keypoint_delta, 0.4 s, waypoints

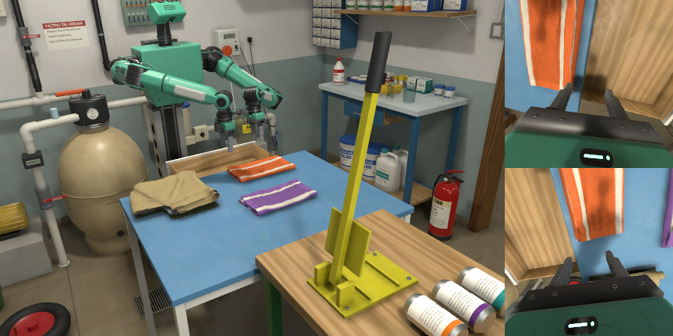R -143 625 1638, 0 100 1, 47 1 -88, 65. L -7 656 1821, 9 99 -14, -47 16 87, 64. Base. Camera 1586, -2 41 91, 100 5 0

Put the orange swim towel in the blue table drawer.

R561546495501500499501499499 L600513385480490541485517531 B500500500
